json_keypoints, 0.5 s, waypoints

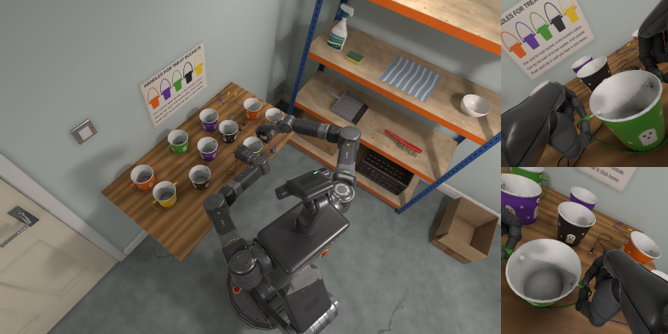R 567 -309 873, -3 24 -97, 99 15 1, 0, tips 17 35 107, 19 54 109, 7 45 62, -10 43 56, -22 42 50. L 548 -166 874, 39 -10 -92, -92 -14 -37, 0, tips 18 -36 106, 19 -55 108, 6 -45 63, -11 -43 56, -22 -42 51. Base. Camera -107 375 2143, 38 -36 -85, -60 -80 7
{"right": {"points": [570.7, -337.6, 989.7, 557.1, -310.0, 873.3, 576.8, -307.1, 873.4], "thumb": [17.3, 35.3, 106.8], "index": [18.7, 53.7, 108.6], "middle": [6.7, 44.8, 62.4], "ring": [-10.3, 43.1, 55.7], "little": [-22.2, 42.1, 50.5]}, "left": {"points": [501.4, -153.4, 983.6, 538.8, -167.1, 869.9, 557.1, -164.3, 877.4], "thumb": [17.5, -36.5, 106.0], "index": [19.0, -54.5, 108.2], "middle": [6.3, -44.8, 63.2], "ring": [-10.6, -43.0, 55.6], "little": [-22.1, -42.0, 50.5]}, "base": [0.0, 0.0, 0.000]}

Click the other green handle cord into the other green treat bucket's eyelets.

{"right": {"points": [570.7, -337.5, 989.6, 557.0, -310.0, 873.1, 576.7, -307.0, 873.2], "thumb": [17.8, 49.2, 100.0], "index": [22.6, 38.5, 96.3], "middle": [6.7, 44.9, 62.8], "ring": [-10.6, 42.5, 56.3], "little": [-21.9, 42.1, 50.4]}, "left": {"points": [501.8, -156.4, 981.4, 539.1, -169.9, 867.7, 557.5, -167.1, 875.2], "thumb": [18.5, -48.6, 99.1], "index": [21.9, -40.6, 97.5], "middle": [6.3, -44.6, 63.9], "ring": [-10.8, -43.3, 55.4], "little": [-21.7, -42.0, 50.4]}, "base": [-0.1, 0.0, 0.000]}
